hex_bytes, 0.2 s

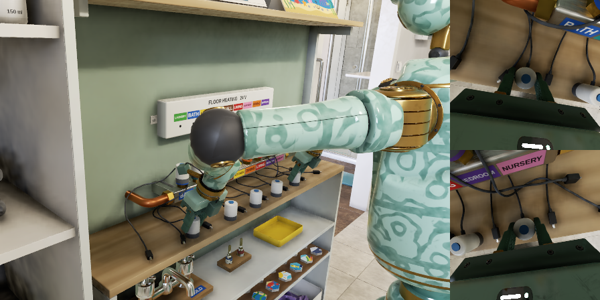R 276 483 1277, -32 91 28, 65 0 76, 37. L -62 483 887, -32 91 28, 66 0 75, 39. Base. Camera 515, 1 30 96, 100 -5 0

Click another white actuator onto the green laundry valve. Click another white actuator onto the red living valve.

8048017FD800800800FDE8018007FC800800800ED0800800800
